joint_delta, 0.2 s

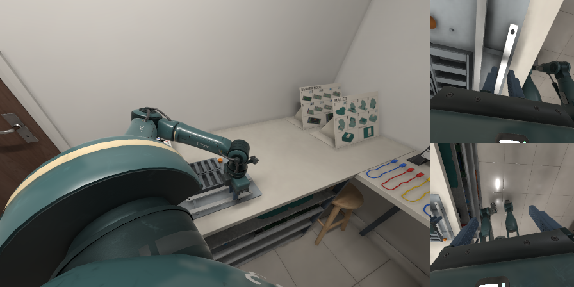R joints 113 37 -90 108 -68 97 -108, 398 -124 313, 0 0 -100, 0 -100 0, 110. L joints 61 74 -81 125 -107 79 36, 338 303 54, 0 0 -100, -27 -96 0, 23. Torso joints 397. Base. Head 54 36. Camera 81 71 540, 48 65 -59, 81 -59 0

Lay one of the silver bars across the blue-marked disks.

L499499500500499499499500 B500500500 E499500
